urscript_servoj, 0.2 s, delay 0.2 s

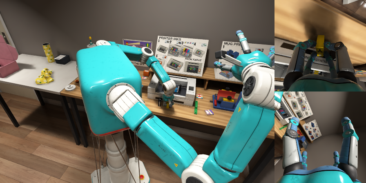R joints 33 66 43 107 -64 85 -122, 361 -399 1456, 61 79 -10, 74 -53 41, 126, tips 0 -73 123, 72 0 123, 0 72 123, -72 0 123. L joints 72 22 -93 86 -119 83 -67, 446 109 864, 20 28 -94, -85 -42 -31, 29, tips 0 21 124, 22 0 124, 0 -22 124, -21 0 124. Torso joints 547. Base. Camera -93 -723 1665, 27 77 -58, 94 -35 -1
servoj([0.5812, 1.1453, 0.7536, 1.8656, -1.1250, 1.4793, -2.1236]) # right
rq_move(0) # right
set_thumb([0.000, -0.073, 0.123]) # right
set_index([0.072, 0.000, 0.123]) # right
set_middle([0.000, 0.072, 0.123]) # right
set_ring([-0.072, 0.000, 0.123]) # right
servoj([1.2619, 0.3827, -1.6262, 1.4971, -2.0787, 1.4410, -1.1621]) # left
rq_move(196) # left
set_thumb([0.000, 0.021, 0.124]) # left
set_index([0.022, 0.000, 0.124]) # left
set_middle([0.000, -0.022, 0.124]) # left
set_ring([-0.021, 0.000, 0.124]) # left
set_torso([0.547])
set_base([0.000, 0.000, 0.0000])

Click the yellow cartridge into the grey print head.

servoj([1.2600, 0.3821, -1.6276, 1.4958, -2.0801, 1.4395, -1.1617]) # left
rq_move(236) # left
set_thumb([0.000, -0.014, 0.096]) # left
set_index([-0.024, 0.000, 0.080]) # left
set_middle([0.000, 0.024, 0.081]) # left
set_ring([0.024, 0.000, 0.079]) # left
set_base([0.000, 0.000, 0.0001])
